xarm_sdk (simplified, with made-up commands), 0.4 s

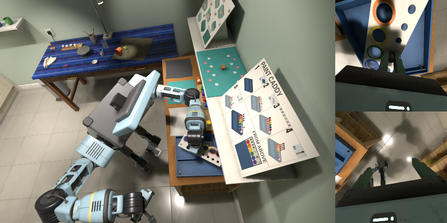R 469 -334 233, 0 0 -100, 0 -100 0, 110. L 564 69 108, 10 4 -99, 7 -100 -3, 14. Base. Camera 672 -261 1127, -35 41 -84, 87 48 -12
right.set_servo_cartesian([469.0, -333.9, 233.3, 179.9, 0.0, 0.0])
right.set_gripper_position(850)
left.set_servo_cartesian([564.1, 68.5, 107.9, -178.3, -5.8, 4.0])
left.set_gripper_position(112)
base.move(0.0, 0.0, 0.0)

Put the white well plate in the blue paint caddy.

right.set_servo_cartesian([469.1, -333.9, 233.4, 180.0, 0.0, 0.0])
left.set_servo_cartesian([579.1, 36.4, 104.0, -179.2, -3.3, 16.6])
left.set_gripper_position(0)
